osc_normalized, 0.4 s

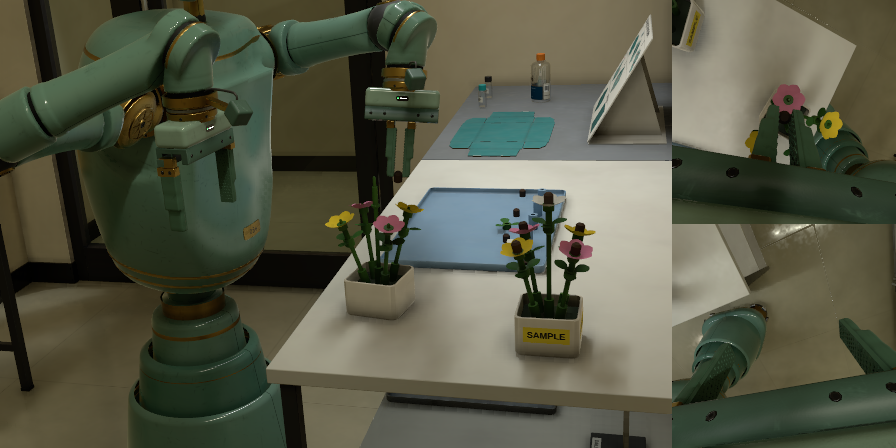R 361 -441 1083, 0 0 -100, 0 -100 0, 110. L 509 -128 1051, -1 -28 -96, -94 -31 11, 12. Base. Camera 1047 -1427 1457, -42 84 -33, 90 42 -8

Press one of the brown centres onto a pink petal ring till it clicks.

[0.000, 0.000, 0.000, 0.000, 0.000, 0.000, -1.00, -0.058, -0.104, -0.259, 0.023, 0.023, 0.080, 1.00, 0.000, 0.000, 0.000]
